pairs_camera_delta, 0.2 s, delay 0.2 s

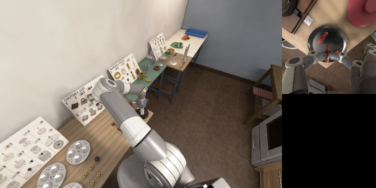R 3 156 1101, 0 67 74, -13 -74 67, 5, tips 0 -18 157, 30 108 170, 0 10 160, -30 101 173. Base. Camera 975, 0 -67 -74

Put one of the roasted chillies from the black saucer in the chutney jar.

position x=-15 y=-38 z=-68 rotation rx=+4.4 ry=-1.3 rz=+0.3 grip=-5 thumb thumb_x=+0 thumb_y=+3 thumb_z=-1 index index_x=+0 index_y=-5 index_z=+3 middle middle_x=+0 middle_y=-5 middle_z=-3 ring ring_x=+0 ring_y=-1 ring_z=+0
